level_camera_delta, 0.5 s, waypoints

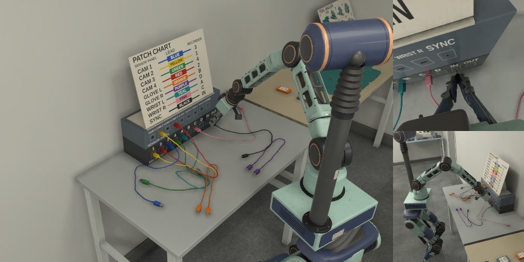R 88 1091 1671, -39 85 35, 67 0 74, 11. Base. Camera 1149, 0 57 82, 100 0 0

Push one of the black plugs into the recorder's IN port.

R491499508500500500489 B500500500
